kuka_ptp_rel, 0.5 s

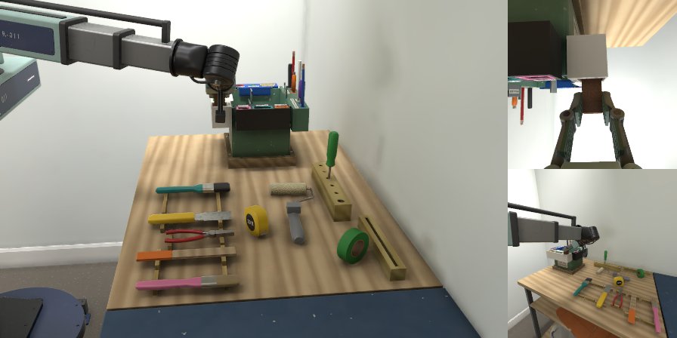R joints 18 83 103 100 57 -103 75, 672 -11 212, -1 87 -50, -100 -1 0, 27. Torso joints 691. Base. Camera 644 -1292 560, 8 91 -41, 100 -9 0

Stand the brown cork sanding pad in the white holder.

PTP_REL {A1 0.04, A2 0.04, A3 -0.2, A4 -0.2, A5 0.00, A6 -0.05, A7 0.01}
GRIP(0.0)
